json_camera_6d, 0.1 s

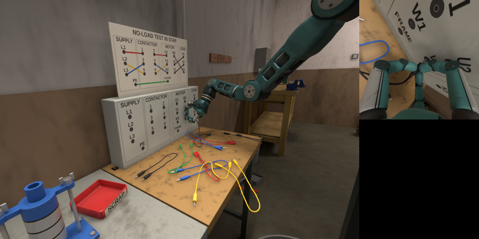R 59 -1 1001, -53 61 59, 10 -64 76, 8, tips 0 -14 136, 8 5 136, -13 7 137. Base. Camera 381, -4 -96 -27
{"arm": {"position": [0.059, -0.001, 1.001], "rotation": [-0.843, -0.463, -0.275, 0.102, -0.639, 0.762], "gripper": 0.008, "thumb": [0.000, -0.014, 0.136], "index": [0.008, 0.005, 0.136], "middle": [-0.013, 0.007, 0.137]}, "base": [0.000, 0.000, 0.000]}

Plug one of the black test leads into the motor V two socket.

{"arm": {"position": [0.057, -0.002, 1.002], "rotation": [-0.843, -0.463, -0.274, 0.103, -0.639, 0.762], "gripper": 0.000, "thumb": [0.000, -0.009, 0.133], "index": [0.006, 0.005, 0.135], "middle": [-0.006, 0.002, 0.131]}, "base": [0.000, 0.000, 0.000]}
